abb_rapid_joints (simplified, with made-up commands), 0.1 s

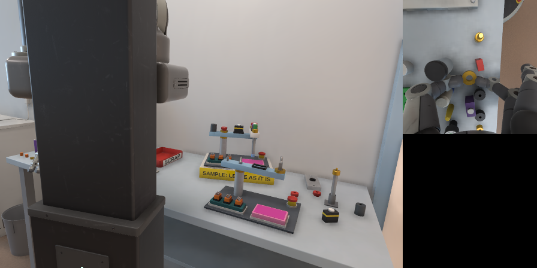R joints -47 76 20 72 -43 54 -99, 358 504 7, -8 -15 -99, -94 33 3, 24, tips 0 -26 158, 30 113 166, 0 21 160, -30 115 165. Torso joints 913. Base. Camera -499 -290 385, 95 22 -21, 23 -97 4
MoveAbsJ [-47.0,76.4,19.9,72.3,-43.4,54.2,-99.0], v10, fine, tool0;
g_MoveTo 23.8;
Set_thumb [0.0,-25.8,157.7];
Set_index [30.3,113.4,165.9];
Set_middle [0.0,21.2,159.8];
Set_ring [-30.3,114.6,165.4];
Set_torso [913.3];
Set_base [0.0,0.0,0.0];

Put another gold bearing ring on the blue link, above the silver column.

MoveAbsJ [-47.0,75.2,20.0,73.0,-43.5,54.8,-99.2], v50, fine, tool0;
g_MoveTo 8.8;
Set_thumb [0.0,-23.3,156.4];
Set_index [30.3,112.0,166.6];
Set_middle [0.0,16.6,157.7];
Set_ring [-30.3,114.6,164.4];
Set_base [0.2,0.0,0.0];
